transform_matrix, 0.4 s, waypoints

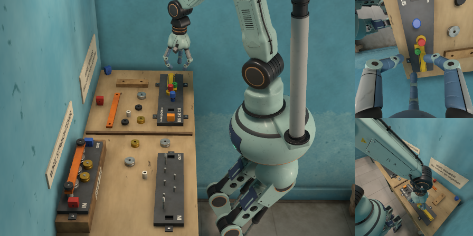R 236 -267 144, 2 0 -100, 65 -76 1, 49, tips 0 -33 146, 28 16 146, -28 16 146. Base. Camera 557 1421 1132, -15 -79 -59, -98 18 1
matrix: 0.762 0.647 0.022 0.236 0.647 -0.762 0.001 -0.267 0.017 0.013 -1.000 0.144; gripper: 0.049; thumb: 0.000 -0.033 0.146; index: 0.028 0.016 0.146; middle: -0.028 0.016 0.146
base: 0.000 0.000 0.000

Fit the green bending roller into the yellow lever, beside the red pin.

matrix: 0.763 0.647 0.008 0.229 0.647 -0.763 -0.002 -0.259 0.004 0.007 -1.000 0.160; gripper: 0.055; thumb: 0.000 -0.035 0.146; index: 0.030 0.017 0.146; middle: -0.030 0.017 0.146
